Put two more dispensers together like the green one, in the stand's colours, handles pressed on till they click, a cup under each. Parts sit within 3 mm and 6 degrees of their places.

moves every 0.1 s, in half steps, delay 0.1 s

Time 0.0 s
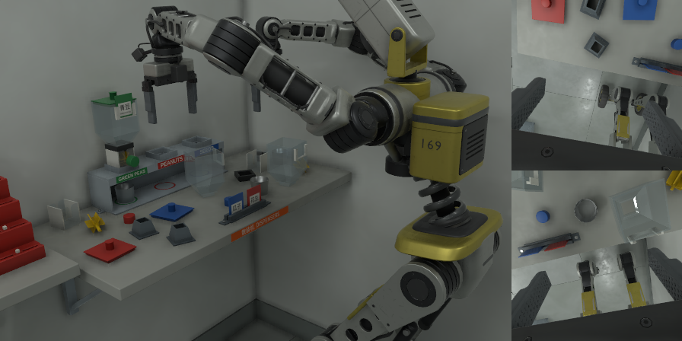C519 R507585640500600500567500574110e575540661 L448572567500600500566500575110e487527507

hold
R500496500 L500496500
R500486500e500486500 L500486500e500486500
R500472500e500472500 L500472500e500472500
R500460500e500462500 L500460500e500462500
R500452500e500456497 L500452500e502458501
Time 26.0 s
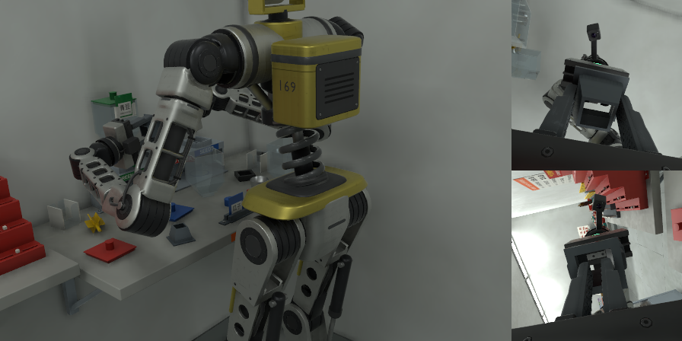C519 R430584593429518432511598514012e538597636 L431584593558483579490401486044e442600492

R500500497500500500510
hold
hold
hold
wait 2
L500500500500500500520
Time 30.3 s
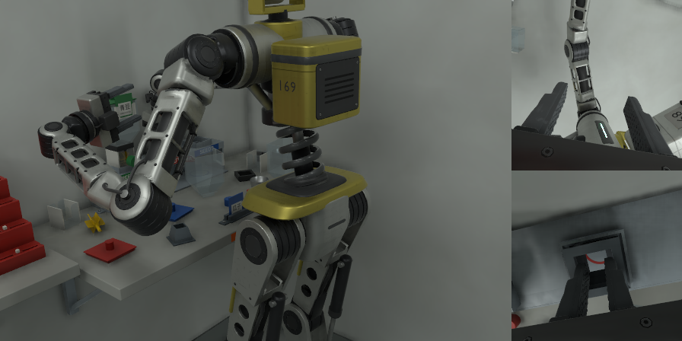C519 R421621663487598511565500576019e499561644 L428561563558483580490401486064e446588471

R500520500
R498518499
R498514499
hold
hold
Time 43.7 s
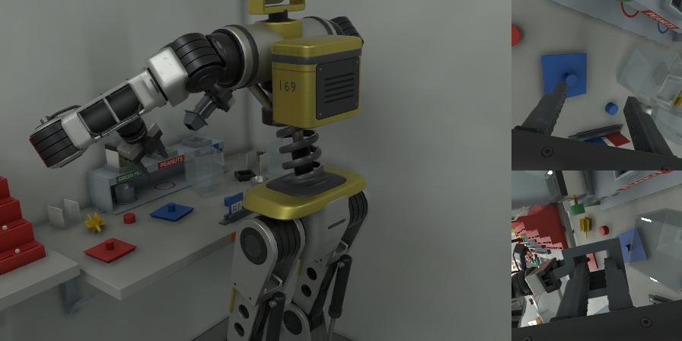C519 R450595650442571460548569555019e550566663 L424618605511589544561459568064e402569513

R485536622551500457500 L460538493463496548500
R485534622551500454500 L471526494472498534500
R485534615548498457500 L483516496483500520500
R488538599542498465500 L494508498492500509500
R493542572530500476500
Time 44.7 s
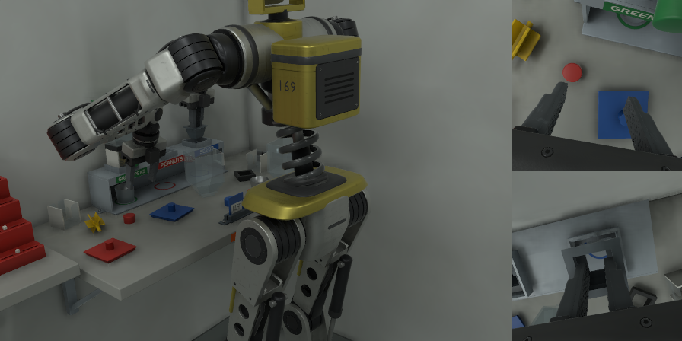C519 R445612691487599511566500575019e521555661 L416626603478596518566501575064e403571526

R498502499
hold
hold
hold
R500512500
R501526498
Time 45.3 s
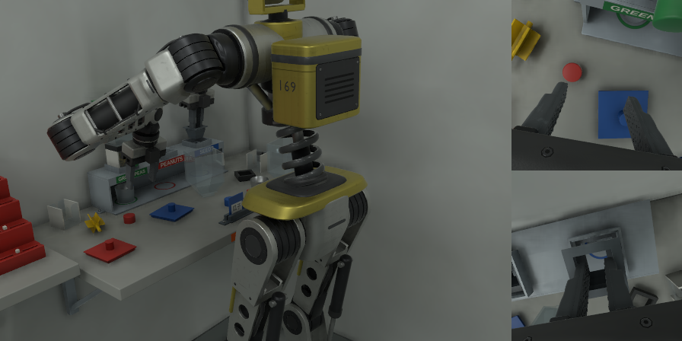C519 R445613691487599511566501576019e521555661 L416626603478596518566501575064e403571526

R501538498
R500540500
R500536500501498498500
R500526500
R500520500500500500500
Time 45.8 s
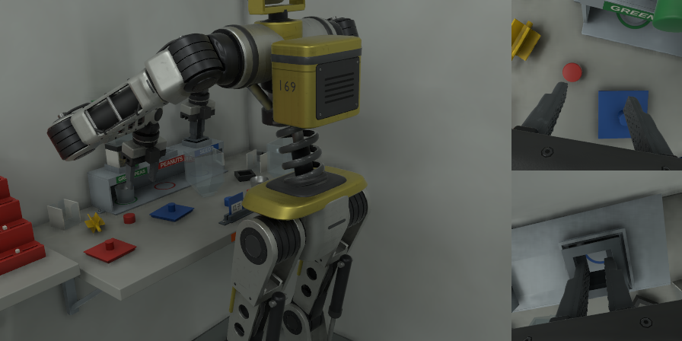C519 R445622691487599511565500576019e519559659 L416626603478596518566501575064e403571526

R500520500
R500520497
R498516499
hold
hold
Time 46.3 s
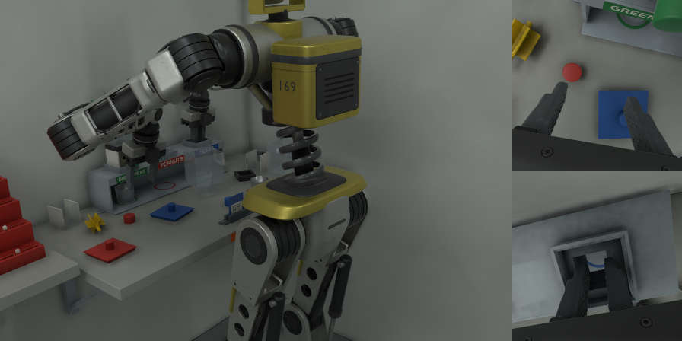C519 R446627691487599511565500576019e519561658 L416626603478596518566501575064e403571526

hold
R498500499500500500492
hold
hold
hold
R502492501
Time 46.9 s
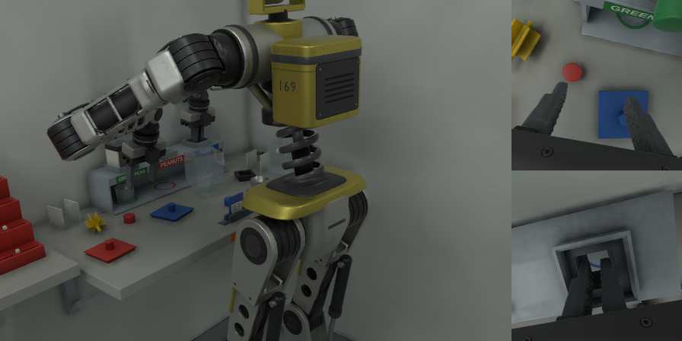C519 R445627691487599511565500576011e518561658 L416626603478596518566501575064e403571526

R502476501
R507458501500506500500
R520442501502518501500
R539442503505538504500
R565452507506560505500e568486528
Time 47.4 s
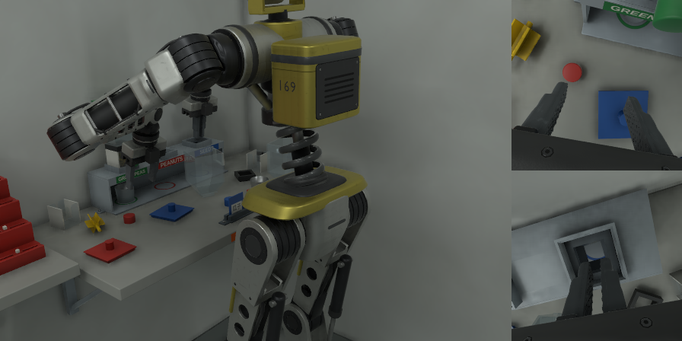C519 R450615691488598515576500565011e526558662 L416626603478596518566501575064e403571526

R580466507507574504500e572490523
R585478508509578502500e565496515
R583494506509578502540
R586510506510578500540
R587526504508578499540
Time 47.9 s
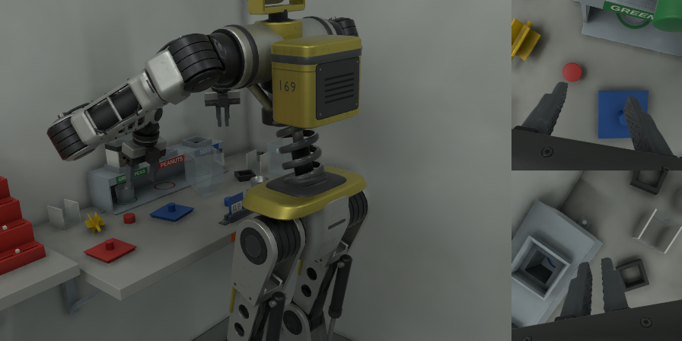C519 R473610693501596528600499498044e544558666 L416626603478596518566501575064e403571526

R587538504508580499538
R577550507508570496500
R560558508505550497500
R542554512504530498500e512514495
R522542511503514500500e504506498
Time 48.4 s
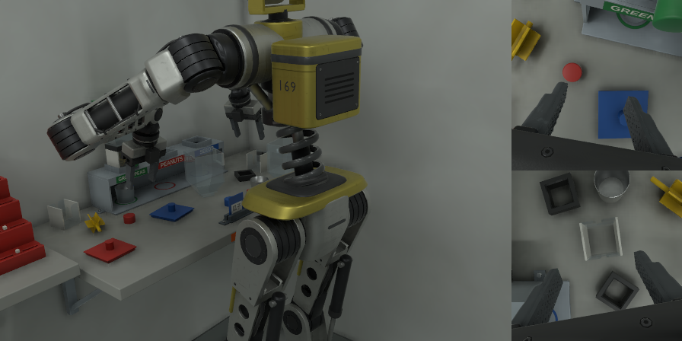C519 R492624695519594529584500446082e551563664 L416626603478596518566501575064e403571526

R508526506500504500500
R500512503
hold
hold
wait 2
R503516505
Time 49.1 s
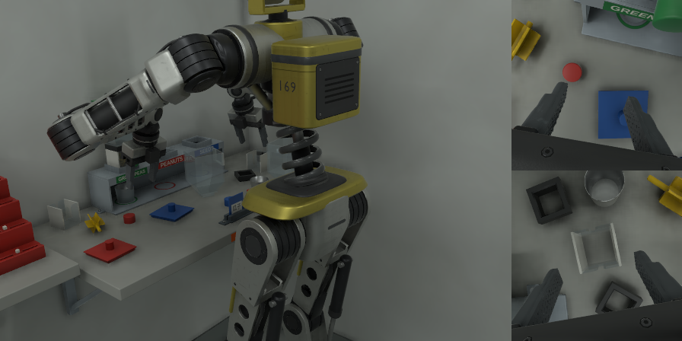C519 R493627696519594528583500445082e551564664 L416626603478596518566501575064e403571526

R507534511
R511552515
R513560519
R513552516
R507536511
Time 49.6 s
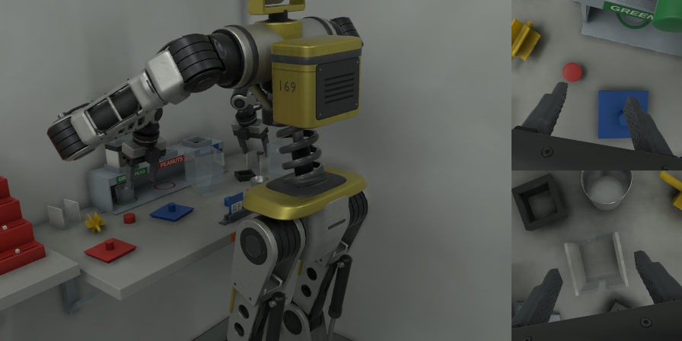C519 R496640700519594528583499444082e550569662 L416626603478596518566501575064e403571526

R503516505
R502504501
hold
R500500500500502500470
hold
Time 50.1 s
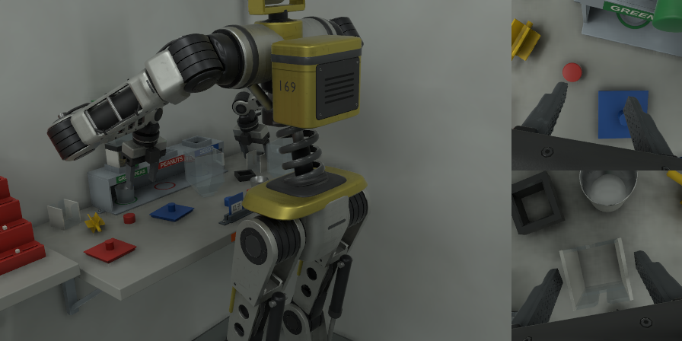C519 R496642701519594528583500444080e550569661 L416626603478596518566501575064e403571526

hold
hold
hold
R500500500500500500493
R500500500500500500504
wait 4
R500484500
R498466499500498500500
R488444498500490500500
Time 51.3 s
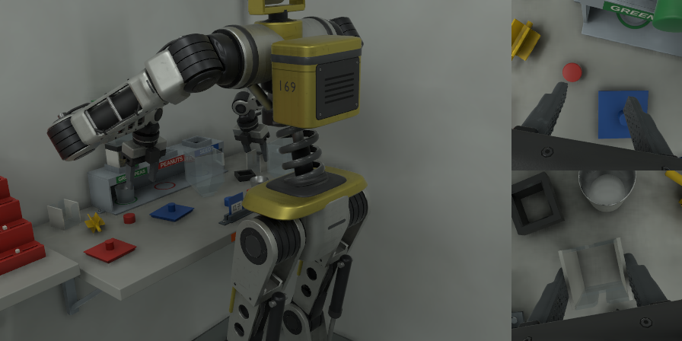C519 R496640701519594528583500444057e551568662 L416626603478596518566501575064e403571526

R471428497500478500500
R448420494500458500500e493466515
R430420491500442500500e483464514
R419420488500436500500e474468512
R413424486500432500500e468470510 L500500500
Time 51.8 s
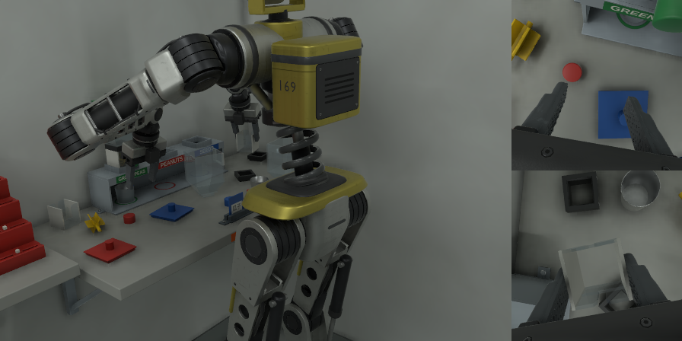C519 R483620699508594533597500478057e548560665 L416626603478596518566501575064e403571526

R409436485500426500500
R403448482500422500500
R403464482500422500500
R404478481500422500500
R416496482500430500500
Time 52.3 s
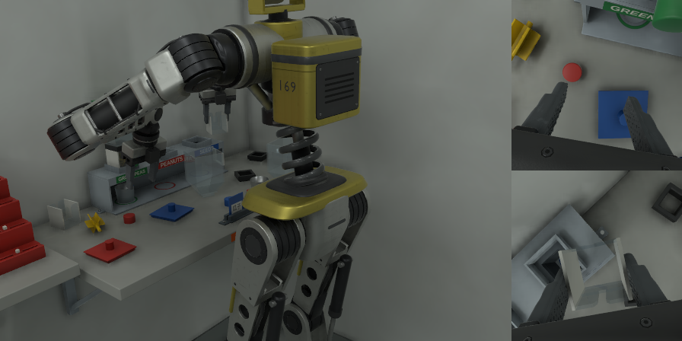C519 R457605694484594530588500547057e536555666 L416626603478596518566501575064e403571526

R432512485500442500500
R458524491502464501500
R484528497502486501500
R498518499
hold
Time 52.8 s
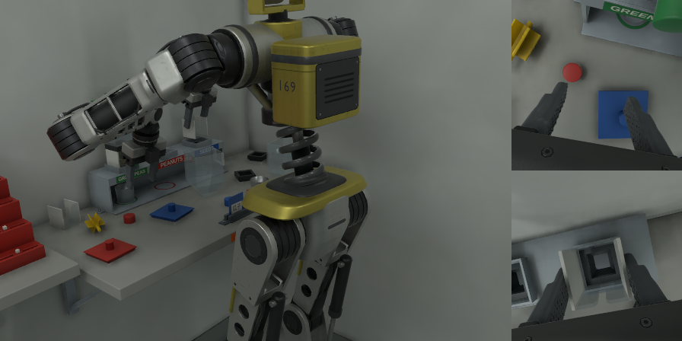C519 R444610692474594523565499576057e529557664 L416626603478596518566501575064e403571526

hold
hold
R502506501
R502514501
R501518498499500502500e502500501
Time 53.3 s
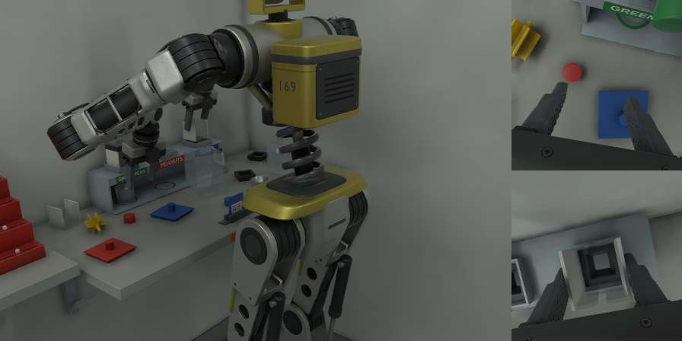C519 R445611692474594523565499576057e529557663 L416626603478596518566501575064e403571526

R501516498
R501516498
R500518500
hold
hold
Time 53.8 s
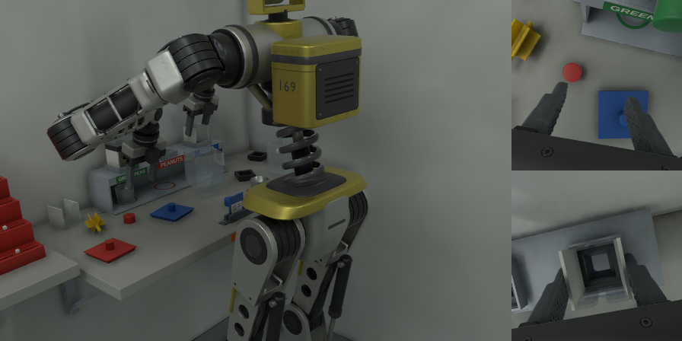C519 R445615692474594523565500576057e530558663 L416626603478596518566501575064e403571526

hold
R500502500500500500517 L484498497500500500517
R501498498 L465496492500498500500
R504488495 L441492487502494501500
R508472494 L420488483503492503500
R519456487 L401484478503490503500
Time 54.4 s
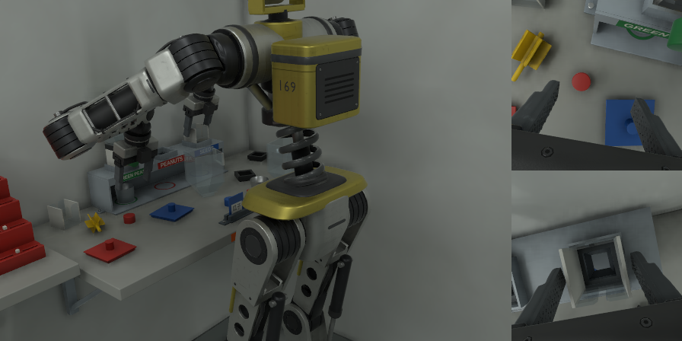C519 R446613691474594523565500576074e531557664 L406624601477596518564501577081e401568520

R532448480500502500500 L391484475503490503500
R559468473500504500500 L387482477502490504500e489470470
R582498467500504500500 L388486478502490504500e491474480
R584514468500504500500 L405504484502492504500e495488491
R573514472500504500500 L422524490503494503500
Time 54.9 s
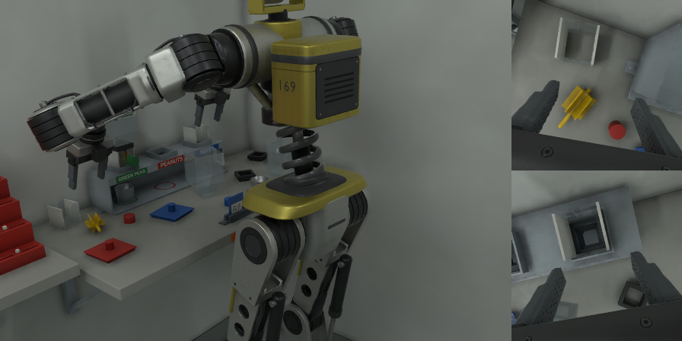C519 R461606684474593524567500574074e549555667 L377621595473594518556500583081e399561514

R552512481 L449532499502496501500
R533508488498502499500 L478530505
R516504493 L495518503
hold
hold
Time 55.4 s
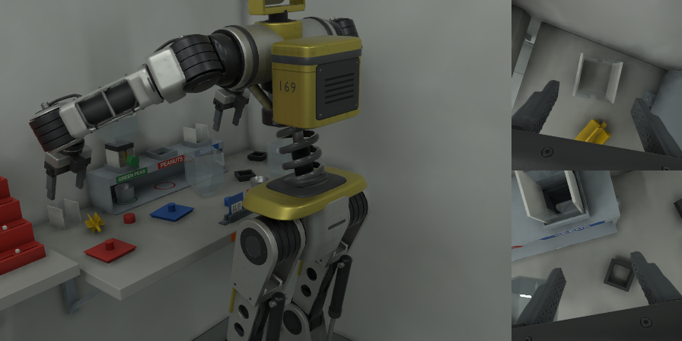C519 R471608680474594524569500573074e557555666 L367627595472594518555500584081e399563515

hold
L496518505
L490536510
L483552512
L481560513502498501500
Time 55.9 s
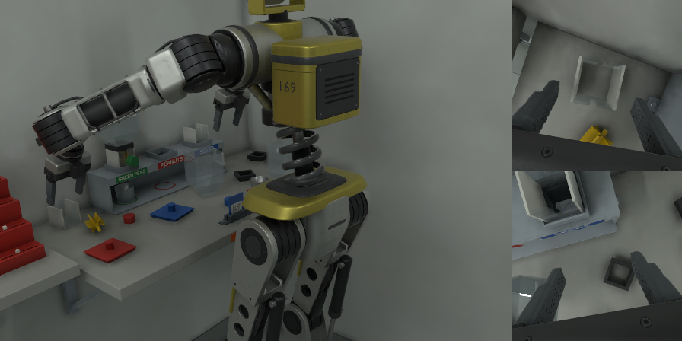C519 R471608680475594524569500573074e557555666 L365634596472594518554500584081e400566519

L485552511
L489536507
L495516503
hold
L500500500
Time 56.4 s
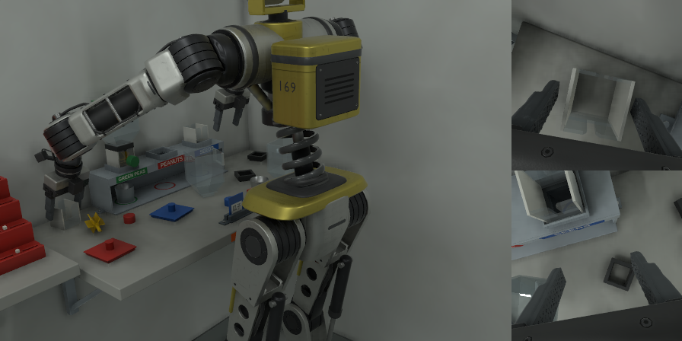C519 R471608680474594524569500573074e557555666 L363642598471594518554500584081e402570523

L498500499500500500471
hold
hold
hold
hold
L500500500500500500493
L500500500500500500504
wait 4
L502484501
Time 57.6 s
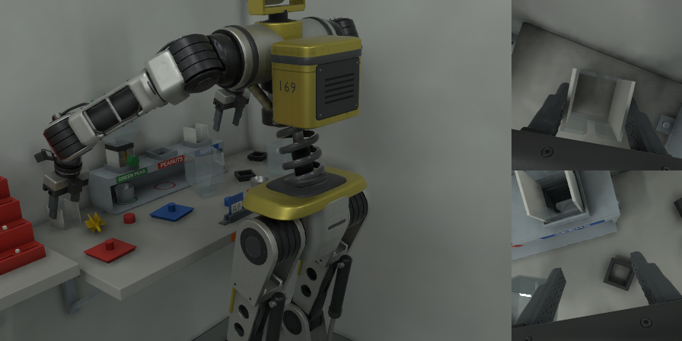C519 R471608680475594524569500573074e557555666 L362643598471594518554500584057e402570523

L503464500
L510442490
L522426479e483464460
L539418465
L555418452498502499500
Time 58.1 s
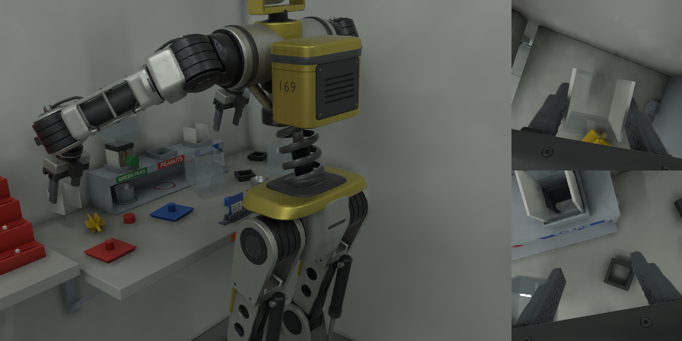C519 R471608680475594524569500573074e557555666 L368626594471594519554500584057e399563514

L562420447
L565420453
L574424467500502500500
L584430486
L588446519498504499500
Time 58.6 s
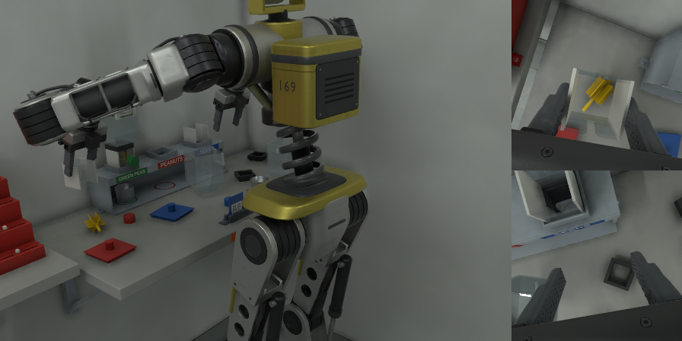C519 R471608680475594524569500573074e557555666 L387605583471594519555500583057e398555501

L591462549e489508566
L589478571498504499500e492516595
L583490582500506500500e500522604
L579494583e509522609
L579494583501504498500e517516608
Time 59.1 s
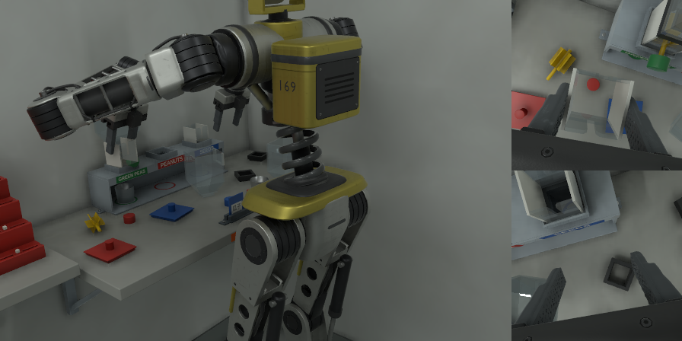C519 R471608680475594524569500573074e557555666 L411599602472594520559501581057e398559526

L579494586501506498500
L579494586500506500500
L579494583500504500500
L578494585502504501500
L568496590503506500500
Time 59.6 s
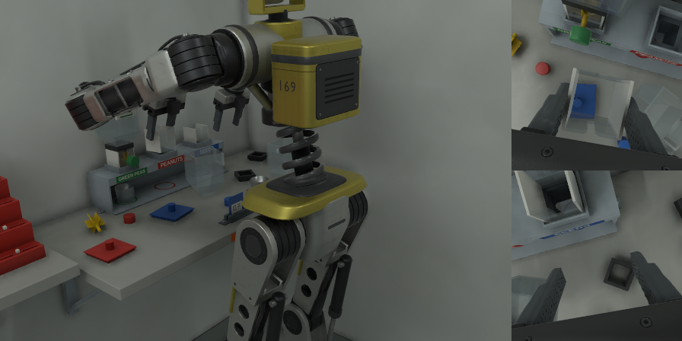C519 R471608680475594524569500572074e557555666 L432597626473594521562501578057e409561555

L555500597501506498500e556486583
L517508599e549478569
L477516600502504501500
L442520592
L422524578503502500500
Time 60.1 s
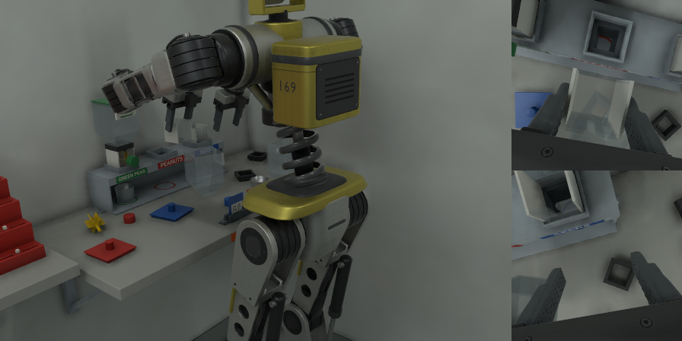C519 R471608680475594524569500573074e557555666 L433600652473594521565501576057e422557573

L424530564
L438536550
L463536529
L483532512
L492520501
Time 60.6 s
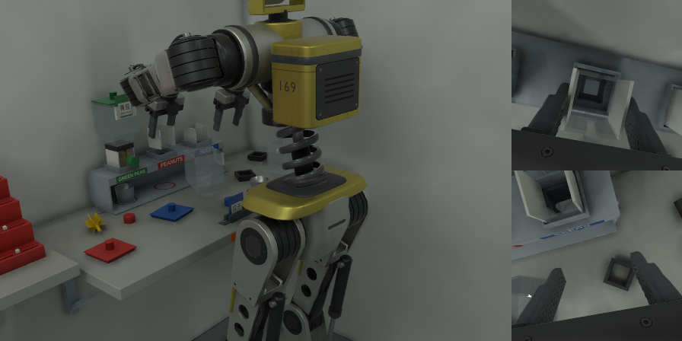C519 R471608680475594524569500573074e557555666 L421609663474594522565500576057e430556579

L497508500
hold
hold
L498504499502500501500
L497508500503500503500
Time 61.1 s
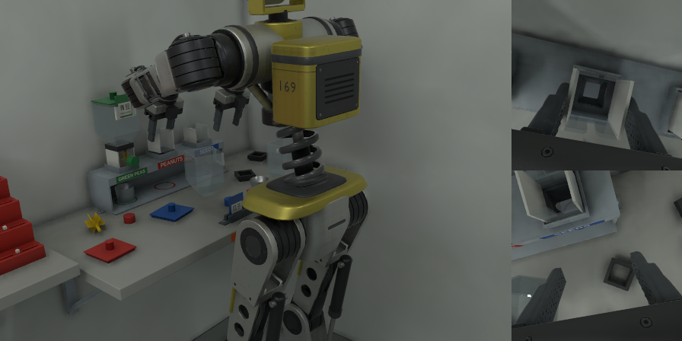C519 R471608680474594524569500573074e557555666 L420611663473594523565500576057e430557579

L499512502
L500516500
L500516500
L500514500
L500508500
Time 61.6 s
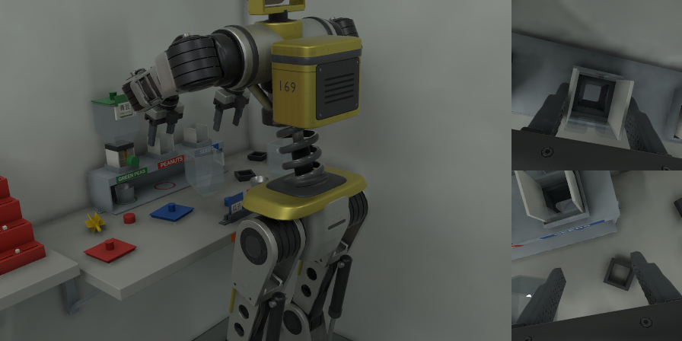C519 R471608680475594524569500573074e557555666 L420614663473593524565500576057e430559579

hold
hold
L500502500500500500517
hold
hold
hold
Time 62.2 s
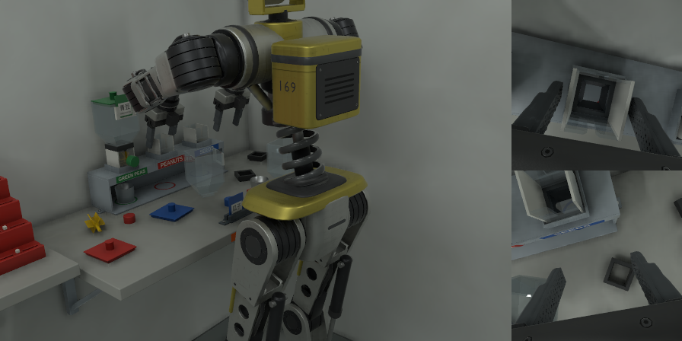C519 R471608680475594524569500573074e557555666 L420615663473593524565500576074e431559579

L504490498
L508476494
L516458484e475484490
L530442473498502499500
L548448451497504497500
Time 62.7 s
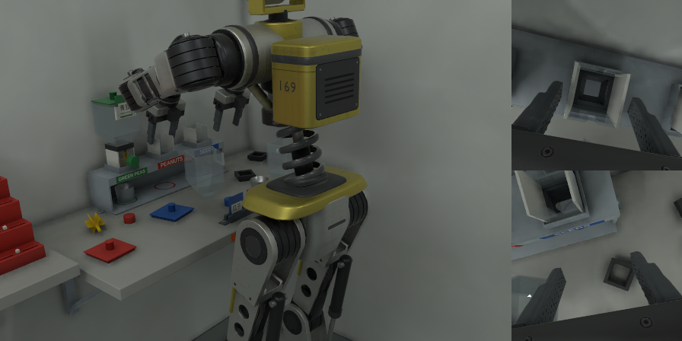C519 R471608680474594524569500573074e557555666 L423608661473593524565500576074e426556576

L563470427497508497500
L542496408495510496500
L497516397494512495500e439522426
L463528394494512495490
L447532394494514495500
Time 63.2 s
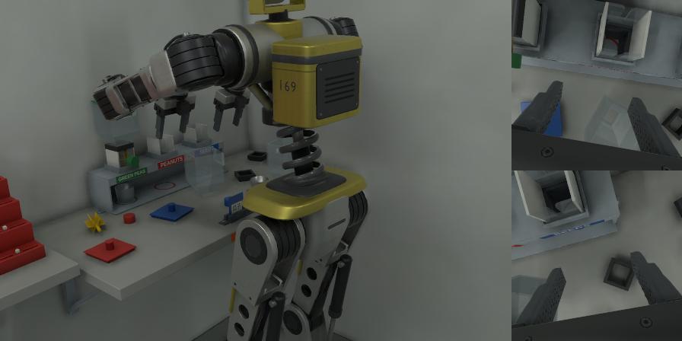C519 R471608680474594524569500573074e557555666 L430604638477595523572500570072e411562558

L442532398492514494500
L441532399494512495500
L442532398494512495500
L442532398493512496500e471488391
L442532400493512496500
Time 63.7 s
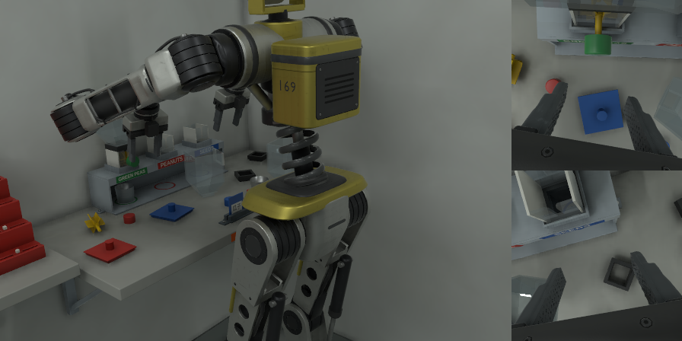C519 R471608680474594524569500573074e557555666 L414613610484597521580500560064e399563527

L442530400494512495500
L442530400495512496500
L442530400494512498500
L447538410494512498500
L455548429495510496500
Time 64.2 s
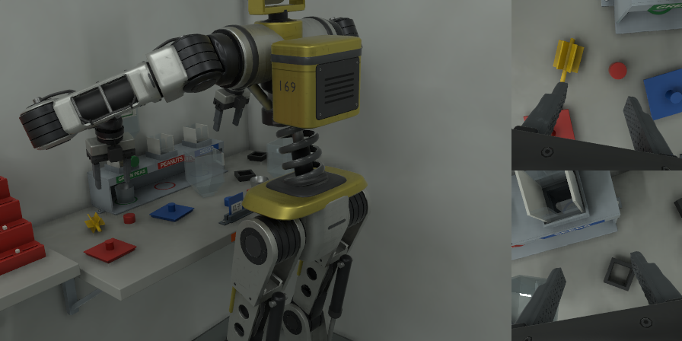C519 R471608680474594524569500573074e557555666 L399621582490598517586501550064e399557500

L469552456497506497500
L483546483
L493530499
L499512502
L502502501
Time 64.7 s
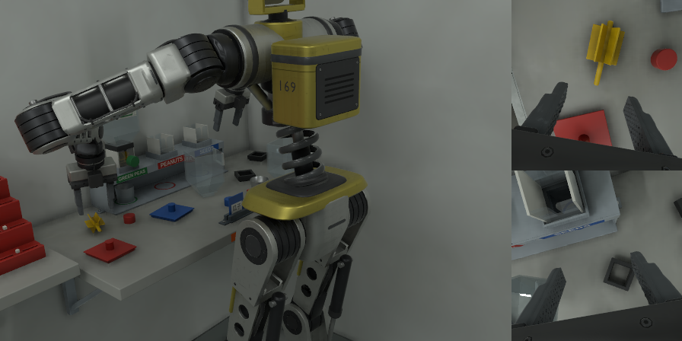C519 R471608680475594524569500573074e557555666 L393633575492598516588500547064e401559497

hold
hold
L499516504500500500468
L498534509
L497552510
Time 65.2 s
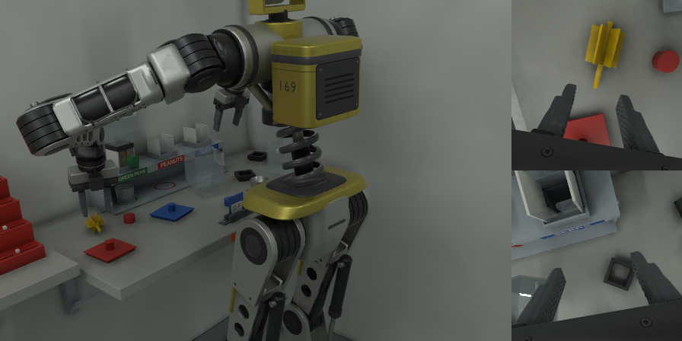C519 R471608680475594524569500573074e557555666 L393636575492598515588500547032e401560498

L497560510e502522525
L496552507
L495534506
L499518502
hold
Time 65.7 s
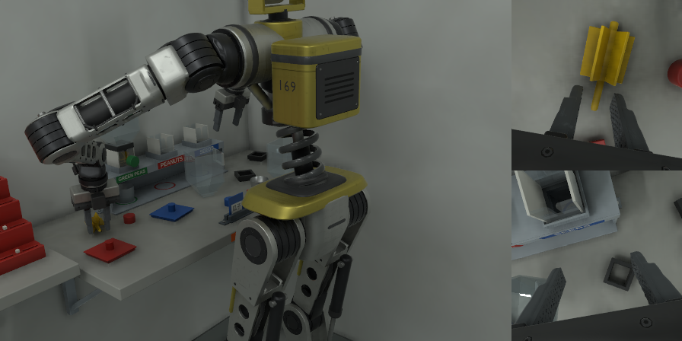C519 R471608680475594524569500573074e557555666 L392648577492598515588500547032e402565503

hold
L500500500498500499468
L500500500
hold
hold
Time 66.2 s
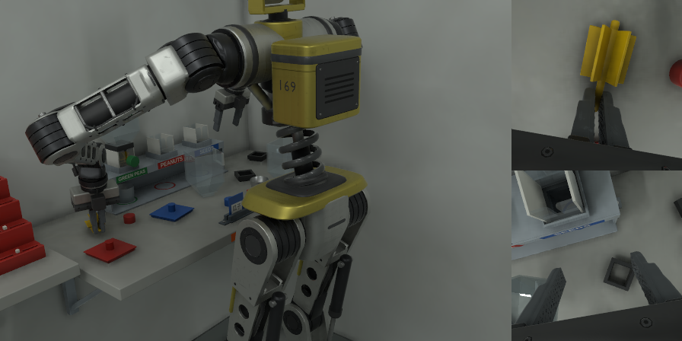C519 R471608680475594524569500573074e557555666 L392648577492599515588500547006e402565503

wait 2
L500482500
L504462501
L524442509500498500500
L546428517500494500500
L572430526500490500500
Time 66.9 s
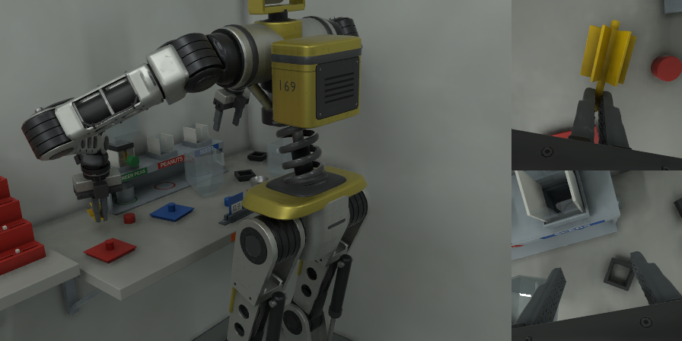C519 R471608680475594524569500573074e557555666 L397636579492599515587500549006e401562502

L590436533500490500500
L600438536500490500500
L600438536500488500500e494510560
L596440543500486500500e496510577
L588442554498488499500
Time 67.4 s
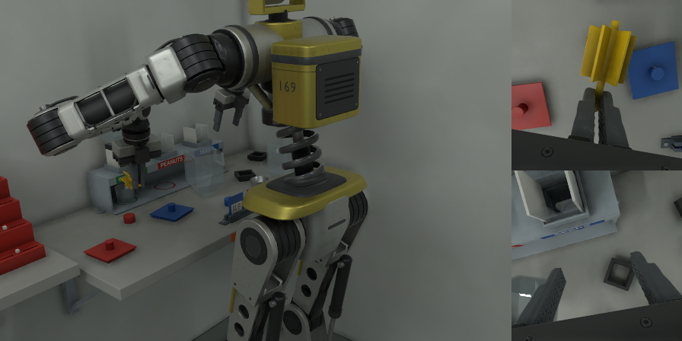C519 R471608680475594524569500573074e557555666 L423619589489598514581500558006e400564516

L571444574498488499500
L549450592500486500500
L523458607500488500500
L503468616501490498500
L490472619503490500500
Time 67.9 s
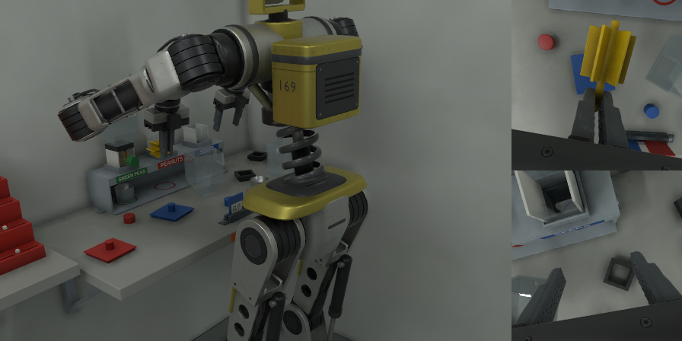C519 R471608680475594524569500572074e557555666 L434606615489599512574501567006e406564547

L486474621503490500500
L486476621502490501500
L486478618502490501500
L483486608502490501500
L485498594503492500500
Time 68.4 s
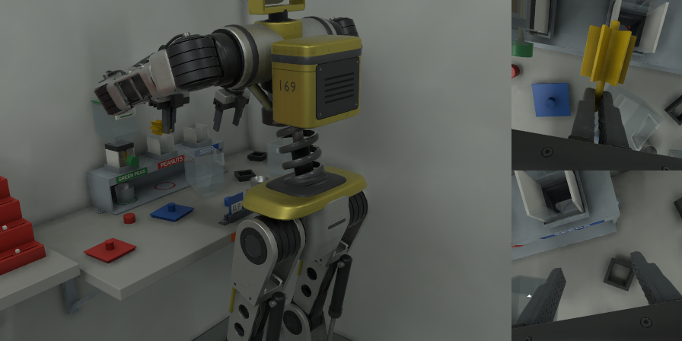C519 R471608680475594524569500572074e557555666 L431600647488599510567501574006e421555572

L490516559
L494528523
R500500500 L493524505502500501500
hold
hold
